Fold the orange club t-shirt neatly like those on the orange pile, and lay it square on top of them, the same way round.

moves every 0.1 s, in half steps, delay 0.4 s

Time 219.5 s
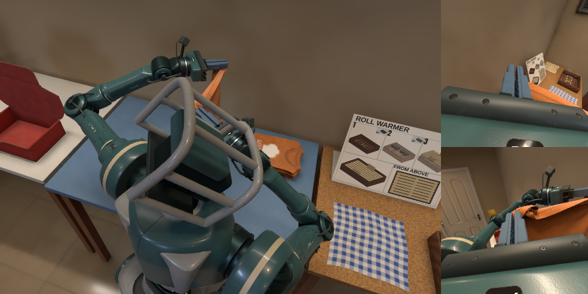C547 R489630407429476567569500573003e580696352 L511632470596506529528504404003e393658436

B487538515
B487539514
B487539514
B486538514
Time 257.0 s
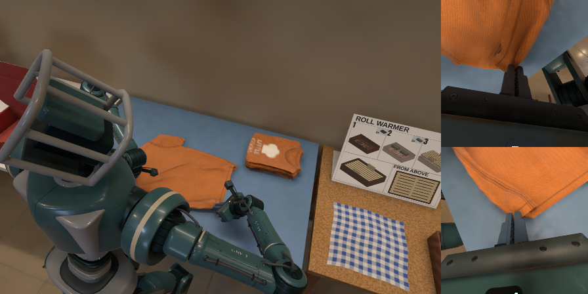C547 R508746399449574543564500577003e545677306 L415743414463593501498500400004e390665467

R503496506500496500500 L512484533500516496500
R502496508500496500500 L513488536499516493500
R502496510500496500500 L512492538499518493500
R503496511500494500500 L512496541499518493500
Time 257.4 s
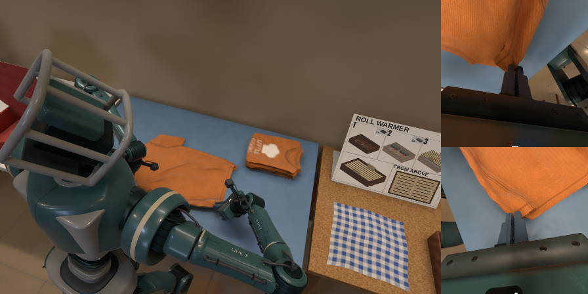C547 R508744400448574542562500578003e545677307 L417737418465594504489500401004e387660467

R503498511500494500500 L512498541498518495500
R503500511500494500500 L513500539498518492500
R503502511500494500500 L512504538498518492500e470492502
R503502511 L510510537498516490500e473496499
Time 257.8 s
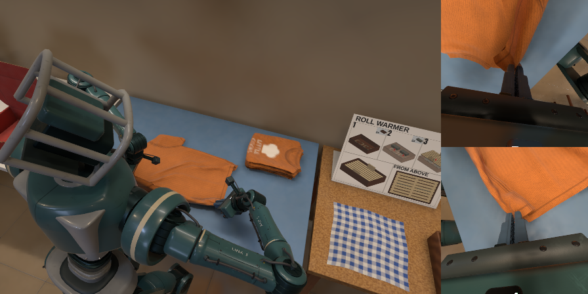C547 R509744401446574540560500580003e546678309 L419734426470595507478500403004e382657468

R503504511501496498500 L511516535497514489500
R502506510500494500500 L512520533496514491500
R502506510500494500500 L509522530496512491500
R502506508 L508520527498510492500
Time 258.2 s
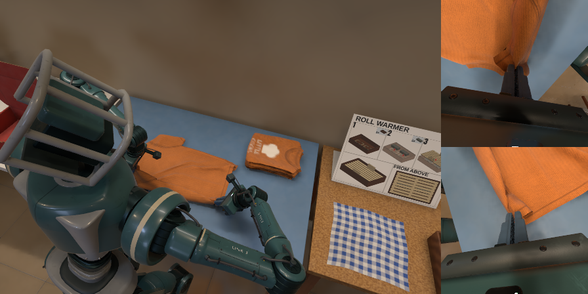C547 R509743404444574538556500583003e546680311 L422735434476597509465500406004e376655468

R502506505500498500500 L507520522497510494500
R502506505500498500500 L506520519498508495500
R502508505500496500500 L506522519498506495500
R502508505 L505520516497506496500
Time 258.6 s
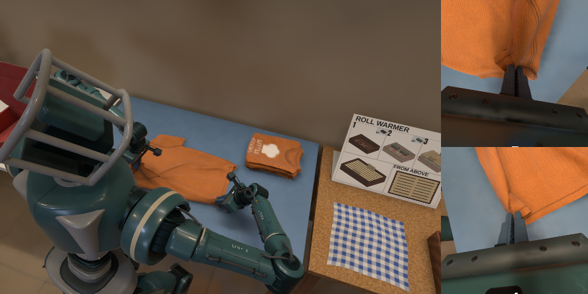C547 R510744406443574536553500585003e546682314 L424738441483598508456500410004e371657468

R501508503500498500500 L504520514497506496500
R501506503500498500500 L503518511497506496500
R501506503 L502516508499504497500
L502510505499502497500
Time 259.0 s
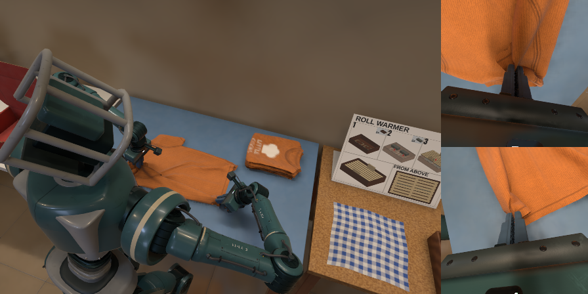C547 R510746407442574535551500586003e546684316 L425743445488599507451500413004e368659468

hold
hold
hold
hold
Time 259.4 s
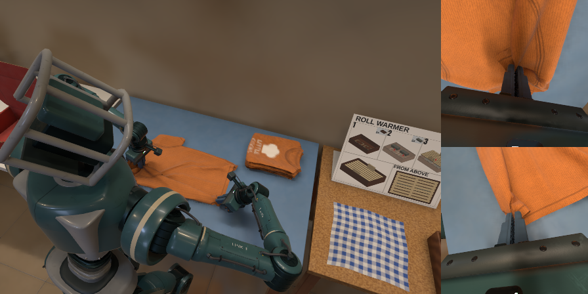C547 R511747408442574534550500586003e546685317 L426747448491599506448500415004e367661468

hold
hold
L501500498
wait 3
R501500503500500500511 L503502504500500500511
R503500504500500500513 L503504506500500500515
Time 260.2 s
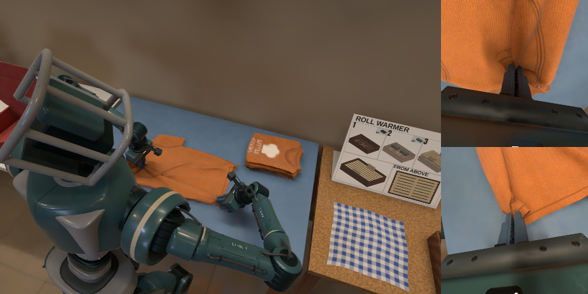C547 R511747408442574534550500586003e546685317 L426747448491599505447500415004e366661468

R503500504 L503502506
R503500504 L503500504
hold
R500498500
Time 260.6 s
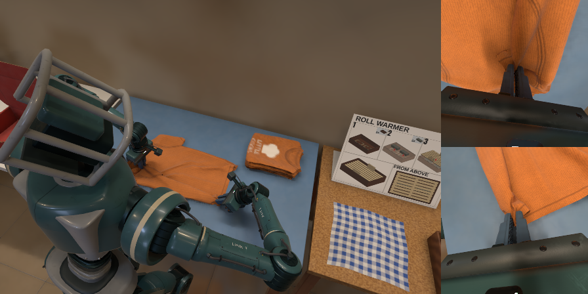C547 R511747408442574534550500586012e546685318 L426747448491599505447500415009e366662468

R504490497 L499488502
R509480496 L500476500
R513470493 L500466500
R514462494498500499506 L502462501500500500504
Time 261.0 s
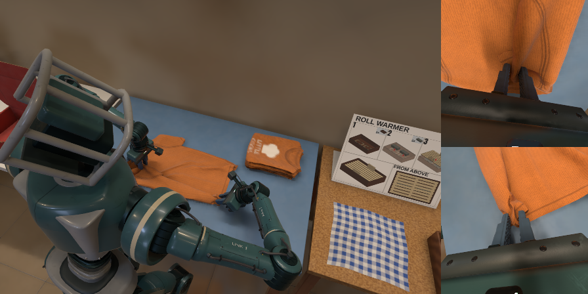C547 R511747409442574534550500586016e546685318 L427748449491599505447500415019e367662468

R514454499 L503458504e496470498
R512454502500498500500 L503462506e496472498
R510470503 L502476505e496488498
L501492503e498498499
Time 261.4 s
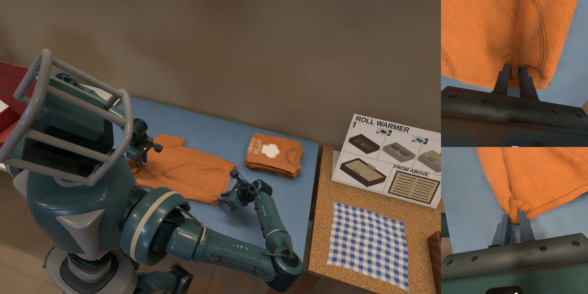C547 R513742407442574534550500586017e546683317 L427742449492599505447500415019e366660468

hold
hold
hold
hold
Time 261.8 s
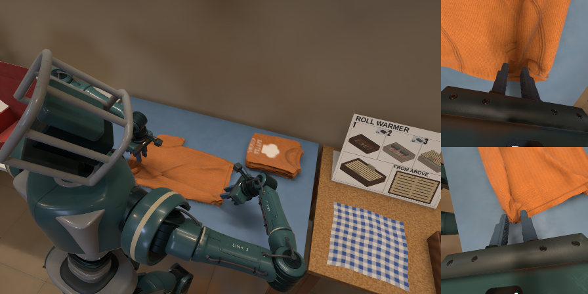C547 R515735408442574533550500587022e547680316 L427736450492600505447500415023e365655467

R503498515497500494500 L506498514
R505496532495498488503e506500540 L512496529498498499503
R507496547492496485500e507504556 L517494541498494499500
R509496552489496483500 L519494546496494498500
R510498558488494480500 L522494552496494498500
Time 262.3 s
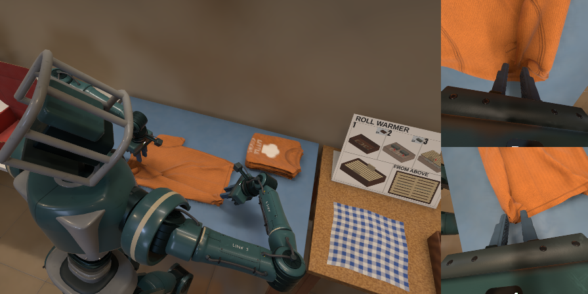C547 R515735408442575533550500587022e547680316 L428736450492599505447500415023e365655467

R511498560489494478503 L523496555496494498505
R513500566487494477500 L524498558497492496500
R513500568486494475500 L524498561497492496503
R513502570486494475500 L524500565496492498500
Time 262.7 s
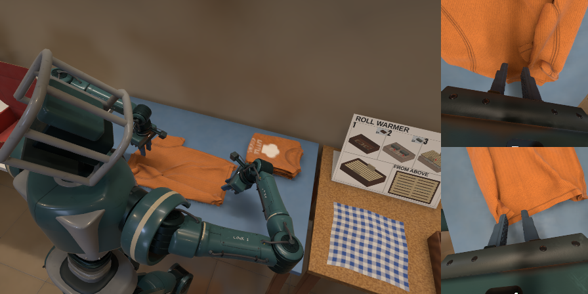C547 R517734418450583526547501588025e548682327 L431735459492600503450499413026e365655467

R513504570488494476504 L524502565496492498503
R513508570488494476500 L525504563497494496500
R513510570488494476500 L523508562497494496500
R512514567487494477500 L523512560496494498500
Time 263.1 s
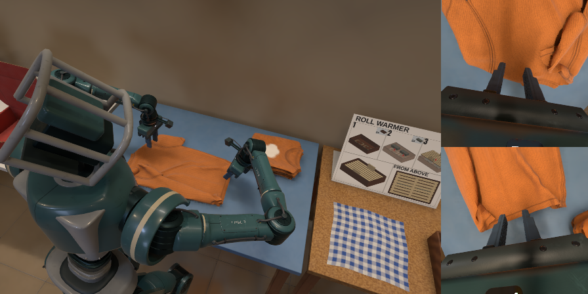C547 R519734432464592515543502590028e547682346 L436734472494600500455497411034e368656468

R512516563486494479503 L522516557496494498504
R512518558488494480500 L520516552496494498500
R509518555492494482500 L518516548496496498500
R507518547493496483500 L517514541497496496500
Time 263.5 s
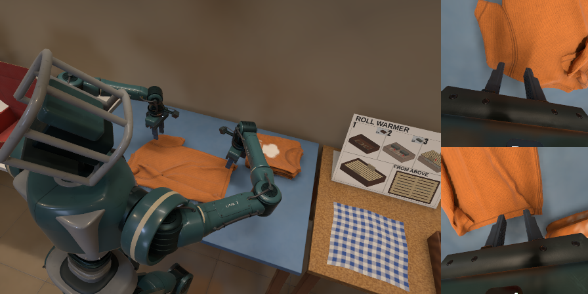C547 R522735447479598505539504592032e540680366 L441735485496600497460496409037e373659468

R507514538494498486500 L513514534
R505508521498498492500 L508508520500498500500
R502504508
hold
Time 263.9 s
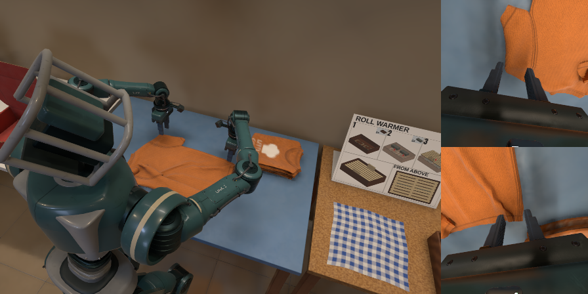C547 R524739458493600496536507593035e528678384 L445739496497600494463493407041e381663468

R500500500500500500500
hold
hold
R498504499500498500500 L497506501
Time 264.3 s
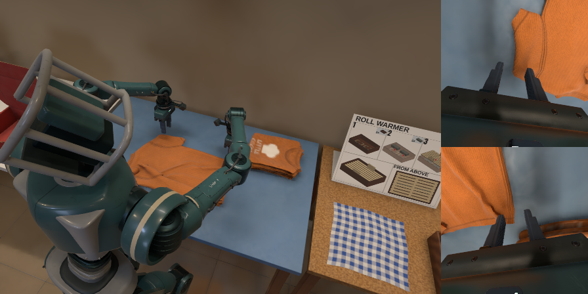C547 R525740462498600494536507593035e520677391 L447740499497600493464493407041e385665468

R498510499500494500497 L497512501500502500496
R497516496500490500500 L497518501
R497520496502490501497 L497520501500504500496
R497522496501490503500 L496522500500504500500
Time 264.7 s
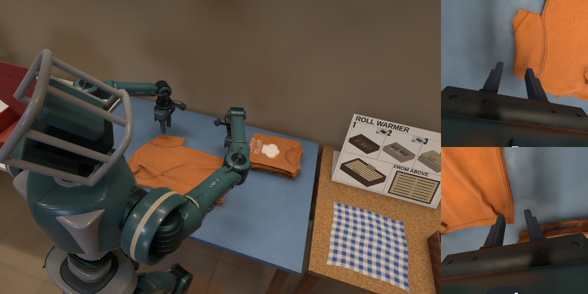C547 R525740462498600493536507593035e520677391 L447740499497600493464493407041e385665468

R499524497499490502500 L498524499500504500500
R498524499 L498524499
R498524499 L500522500
R501522498 L500520500
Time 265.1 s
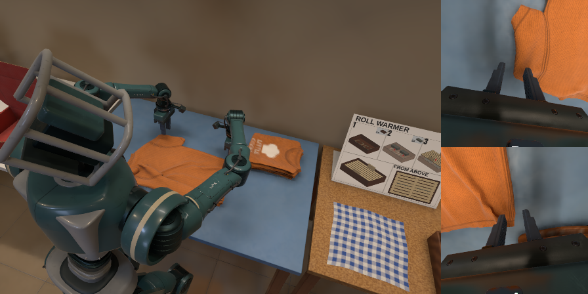C547 R525744462498600494529507595030e520678391 L446744500497600493462493408034e385667467

R501518498500500500497 L500516500501500498497
R500512500
L498502499500500500500
L500500500
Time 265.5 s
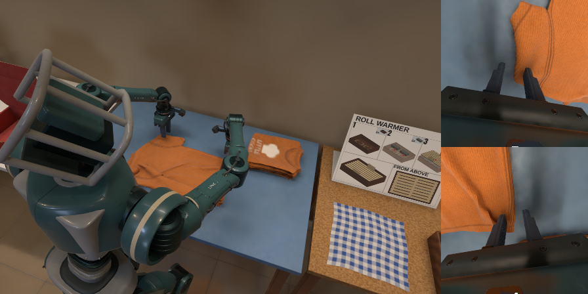C547 R524749461497600493526507596030e519680391 L446749499497600493461493408034e386669467

hold
hold
hold
R500502500 L500502500
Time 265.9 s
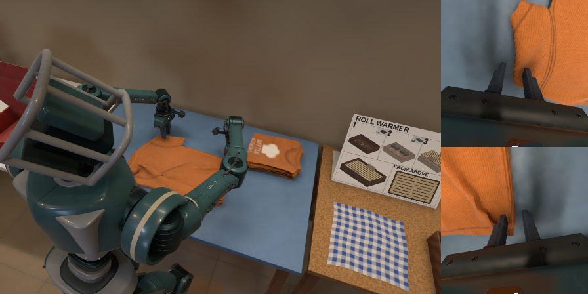C547 R524751461497600493526507596027e518682392 L446750499498600494461493408031e386670467

R500504500 L500506500
R500504500 L500508500
R500504500 L500506500
hold
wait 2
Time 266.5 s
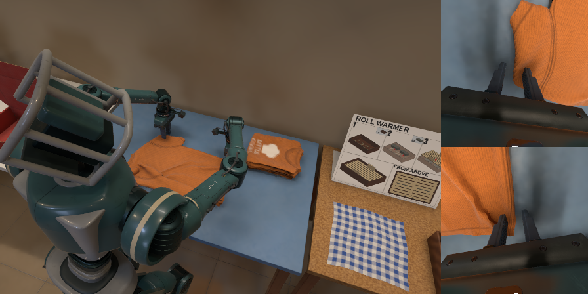C547 R524751461497600493526507596027e518682392 L446751499498600493461493408031e386671467

R499502497500500500497 L499502497500500500497
L497502496500500500493
R498502495500500500495 L497502496
R498502495500500500493 L499500497500500500496
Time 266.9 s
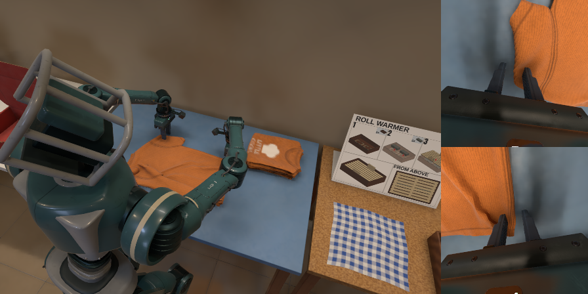C547 R524751461498600493526507596027e518682392 L446752499498600494461493408031e386671467

L500500496
R499502497500500500496 L498500495500500500496
R498502495 L498502495
R498502495500500500497 L497502496500500500495
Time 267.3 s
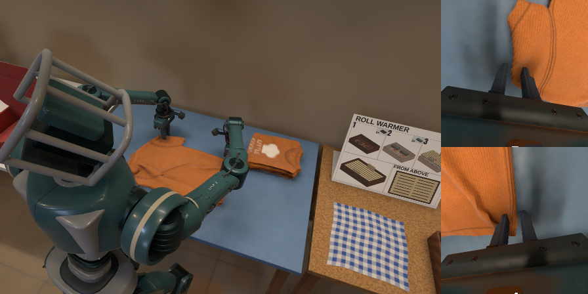C547 R524751460498600493526507596018e519682391 L445752499498600494461493408021e386671467

R500502496 L497502496
R499504497500500500497 L497500496500500500497
R500502496 L498500495e499492502
R500502496500500500497 L499502497500500500497
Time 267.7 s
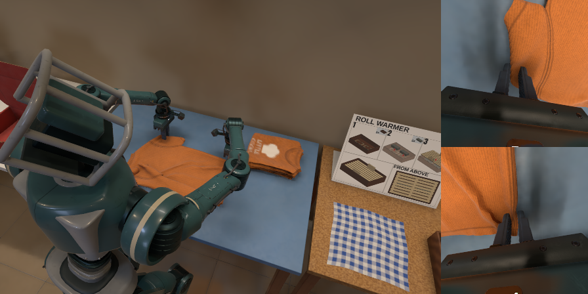C547 R524751460498600493526507596011e520682390 L445752498498600494461493408013e385671467

R500504496 L499502497
R499504497500500500504 L500502496500500500503
L499502497
R499504497
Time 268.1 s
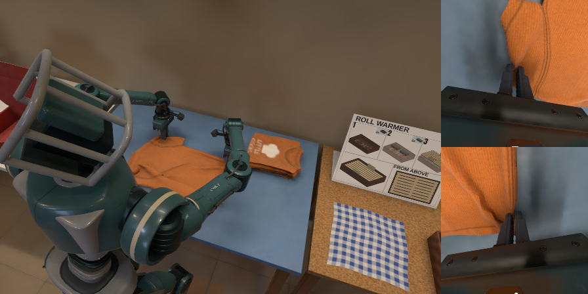C547 R524751459498600493526507596003e521682389 L445752497498600494461493408005e384670467

hold
R500504500499500502495 L500502500500500500495
R500504500
hold
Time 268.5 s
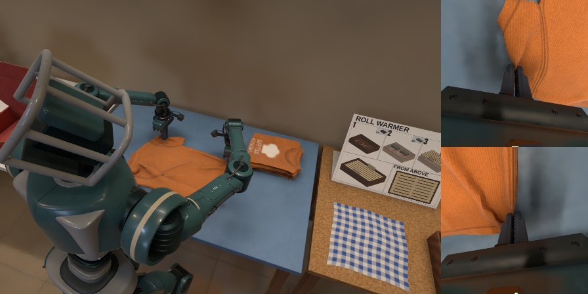C547 R524751458498600494526507596003e522682388 L444752496498600494461493408005e384669467

hold
hold
hold
hold
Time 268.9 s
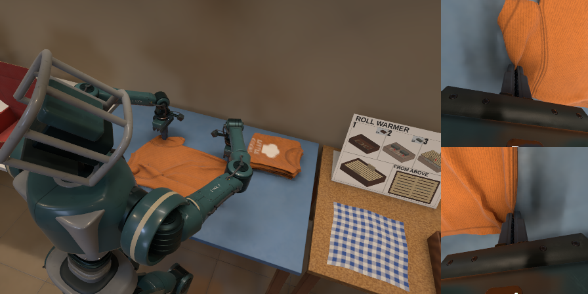C547 R524751458498600493526507596002e522682388 L444752496498600494461493408003e384669467

hold
R500498500 L500494500
R501492503501500498500 L498488499
R501484503503500499500 L499482497
R501480503 L498478495503500499500
R501478503503500499500 L498476495504500497500
R501476503503500499500 L498476495504498497500
R502476501505502498500 L498476492504498497500
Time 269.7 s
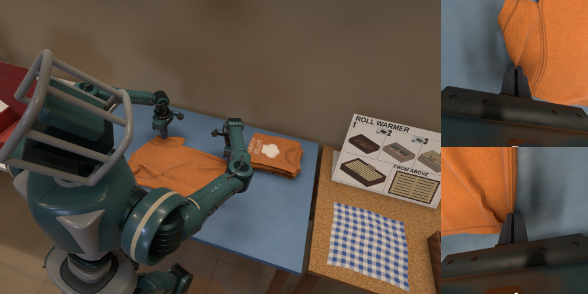C547 R524750459498600494526507596002e522682388 L444750496498600494461493408003e383669468

R502476501505502498500 L497476489505498498500
R501476498505502498500 L495478488505500498500
R498476499505500498500 L498478487505500498500
R499478497505500498500 L498480487505498498500
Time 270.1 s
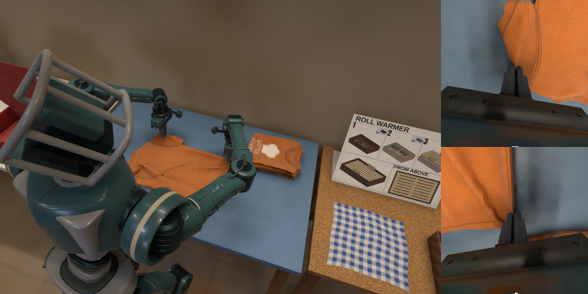C547 R524746459498600496526504597002e524680387 L444746495499600496462496408003e380666468

R501480498505502498500 L496482486504498500500
R499484497 L495484488503498499500
R499486497503500499500 L496488491503500499500
R499492497503500499500 L498494495
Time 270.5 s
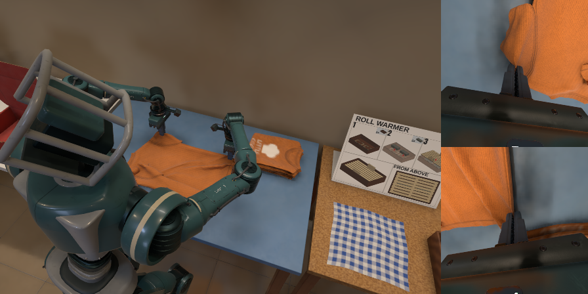C547 R524741459500600500527500596002e528678384 L443741492501600500462501408003e376662468

hold
hold
hold
hold
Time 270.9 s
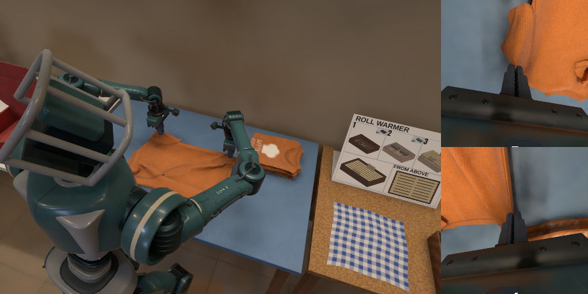C547 R524737458501600503527497596002e530677382 L442738490501600503462503407003e373660468

hold
R500500496503500499500 L498496492503498499500
R497498489505500498500 L495490484505498498500
R495498484508500498500 L494488477506498497500
R495498484508500498500 L491488475508498498500
R495500484508500498500 L491490470508496498500
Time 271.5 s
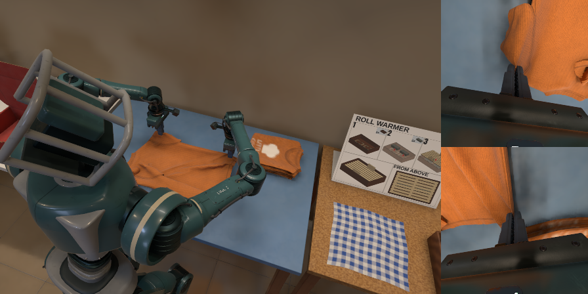C547 R524737458501600503528497596002e530677382 L442738490501600503462503407003e373660468

R494498481511500497500 L491488470509496496500
R492500480511500497500 L491492466509498496500
R494500481511500497500 L489496465509498496500e481486497
R494502481511500497500 L488500462511496497500
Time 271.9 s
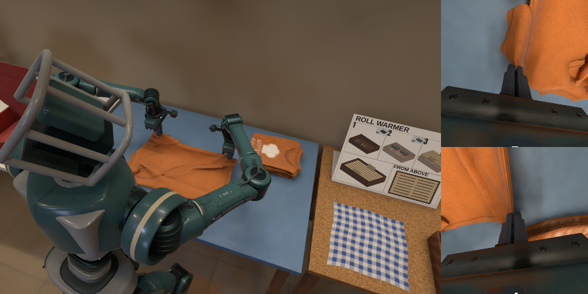C547 R523737455503600508527491596002e534677377 L441735485503600508464508407003e369658468

R494504481513502498500 L488502462512496495500
R495508484513502498500 L487506461514496494500
R495508484514502496500 L488508462514498494500
R495510484512502495500 L490508463512498495500
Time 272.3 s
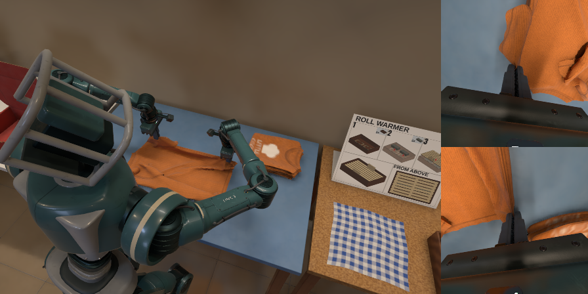C547 R522737452505599516527483595002e538677371 L439734478505599515466516407003e365655467

R495510484511502497500 L489510465512496495500
R495512484511500497500 L490512468511496497500
R495512484511500497500 L492516468511498497500
R497514485511500497500 L494516472509500496500
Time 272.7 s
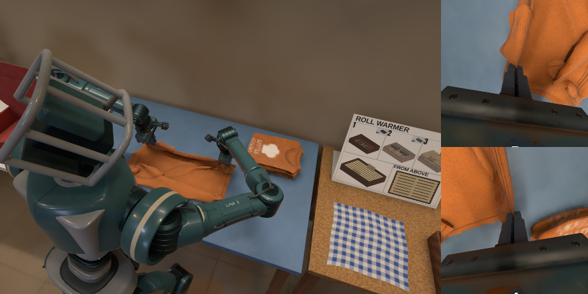C547 R521738448508597525528474592002e542679364 L437735470509597525469526409003e362655467

R496514486510500498500 L493518476509498496500
R497514489508500498500 L492518480508498498500
R496512491505500498500 L495514484505500498500
R497508494503500499500 L498508490503500499500
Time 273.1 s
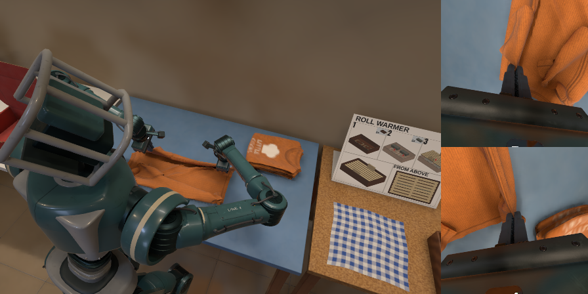C547 R520740444511594532527466590002e544680358 L435737463511594533472534410003e362657467

R499502497
hold
hold
hold
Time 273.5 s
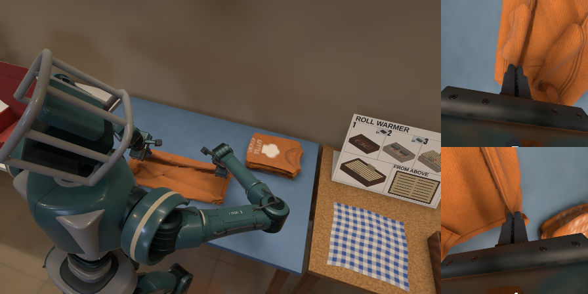C547 R519743442513592538527460588002e544682354 L433741459513592538473540412003e364660467

hold
R496502498503500499500 L498502499501500498500
R493506496 L497506496503500499500
R489508494504500497500 L497510494503500499500
R489508494505500498500 L499510493505500498500
R488510493 L497512494
